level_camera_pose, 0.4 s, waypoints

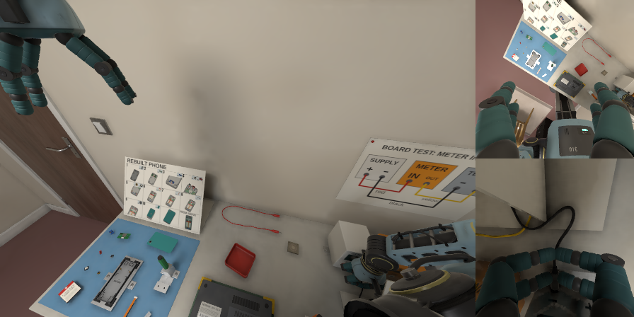R 439 697 186, 15 99 -4, -96 16 24, 0, tips 19 -5 108, 19 6 108, -19 11 107, -19 -10 107. L -256 79 268, 0 100 0, 94 0 34, 112, tips 19 66 131, 19 -66 131, -19 -66 131, -19 66 131. Base. Camera 1543, 0 61 80, 100 0 0
R610674297515599496404516524000t500500500i500500500m500500500r500500500 L436520317500600500594500534112t500500500i500500500m500500500r500500500 B500500500

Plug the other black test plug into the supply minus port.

R609674296515599494404516523001t500508494i500487490m500488491r500512491 L436520318500600500594500534112
